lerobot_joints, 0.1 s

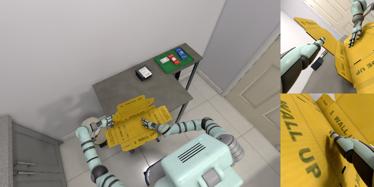R joints 35 33 -60 113 20 -76 80, 438 -33 772, 20 8 -98, 91 36 22, 25, tips 47 87 62, 22 120 82, 3 129 85. L joints 49 36 -11 52 139 -103 -53, 576 219 888, 6 -53 -84, -9 84 -54, 24, tips 47 -87 62, 21 -121 81, 4 -127 88. Torso joints 237. Base. Camera 132 133 1852, 49 -20 -85, -48 -88 -7
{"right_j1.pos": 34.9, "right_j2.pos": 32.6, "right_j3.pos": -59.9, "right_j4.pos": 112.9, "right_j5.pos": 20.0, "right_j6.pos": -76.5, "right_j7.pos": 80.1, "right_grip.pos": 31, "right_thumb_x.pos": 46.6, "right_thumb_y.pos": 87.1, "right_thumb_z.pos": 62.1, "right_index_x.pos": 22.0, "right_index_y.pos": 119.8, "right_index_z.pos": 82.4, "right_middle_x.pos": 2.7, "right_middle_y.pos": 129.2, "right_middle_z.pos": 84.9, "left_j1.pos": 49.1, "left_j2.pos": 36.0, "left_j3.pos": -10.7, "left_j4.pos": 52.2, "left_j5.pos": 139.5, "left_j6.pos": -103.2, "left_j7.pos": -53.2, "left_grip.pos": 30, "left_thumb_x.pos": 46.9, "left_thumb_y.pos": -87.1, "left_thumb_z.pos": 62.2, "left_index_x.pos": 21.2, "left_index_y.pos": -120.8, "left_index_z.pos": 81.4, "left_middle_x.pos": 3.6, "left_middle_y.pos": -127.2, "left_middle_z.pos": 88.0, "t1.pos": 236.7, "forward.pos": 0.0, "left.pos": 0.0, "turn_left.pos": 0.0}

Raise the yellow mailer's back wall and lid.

{"right_j1.pos": 35.6, "right_j2.pos": 32.2, "right_j3.pos": -60.0, "right_j4.pos": 111.7, "right_j5.pos": 23.3, "right_j6.pos": -77.7, "right_j7.pos": 79.5, "right_grip.pos": 12, "right_thumb_x.pos": 46.6, "right_thumb_y.pos": 87.1, "right_thumb_z.pos": 62.2, "right_index_x.pos": 23.0, "right_index_y.pos": 112.8, "right_index_z.pos": 88.3, "right_middle_x.pos": 6.3, "right_middle_y.pos": 113.3, "right_middle_z.pos": 99.6, "left_j1.pos": 42.7, "left_j2.pos": 39.6, "left_j3.pos": -11.1, "left_j4.pos": 65.1, "left_j5.pos": 140.9, "left_j6.pos": -104.2, "left_j7.pos": -47.9, "left_grip.pos": 31, "left_thumb_x.pos": 46.8, "left_thumb_y.pos": -87.0, "left_thumb_z.pos": 63.0, "left_index_x.pos": 24.1, "left_index_y.pos": -122.4, "left_index_z.pos": 78.9, "left_middle_x.pos": 3.3, "left_middle_y.pos": -129.7, "left_middle_z.pos": 84.4, "t1.pos": 236.2, "forward.pos": 0.1, "left.pos": -0.1, "turn_left.pos": 0.0}
